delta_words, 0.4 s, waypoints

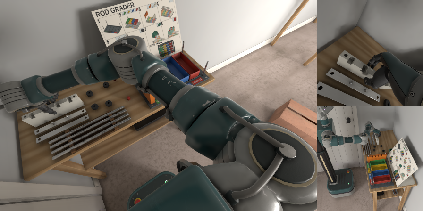R -445 505 297, 0 100 0, -53 0 85, 35, tips 14 22 125, 24 72 125, 7 72 125, -10 40 66, -22 39 59. Base. Head -32 59. Camera 564, 0 85 52, 100 0 0

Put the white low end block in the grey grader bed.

R down 2 tipaway 0 close 7t501507500i500494500m500495500r500500499l500500500 B500500500
